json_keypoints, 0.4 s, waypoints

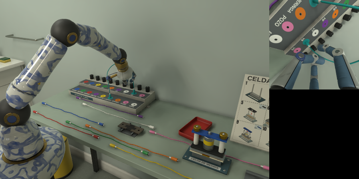R 681 -58 144, 56 25 -79, 73 31 61, 23, tips 0 21 120, 17 9 147, -17 10 147. Base. Camera -262 -752 626, 75 52 -41, 55 -83 -5
{"arm": {"points": [613.4, -88.0, 239.2, 664.8, -65.0, 131.0, 696.4, -51.4, 157.7], "thumb": [0.0, 20.8, 119.9], "index": [16.7, 9.3, 146.6], "middle": [-16.7, 9.6, 146.6]}, "base": [0.0, 0.0, 0.000]}

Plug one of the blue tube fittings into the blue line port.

{"arm": {"points": [596.9, 12.5, 275.4, 613.6, 13.7, 154.6, 654.8, 16.8, 168.2], "thumb": [0.0, 21.2, 119.4], "index": [16.6, 9.3, 146.6], "middle": [-16.5, 9.7, 146.6]}, "base": [-0.1, 0.0, 0.000]}
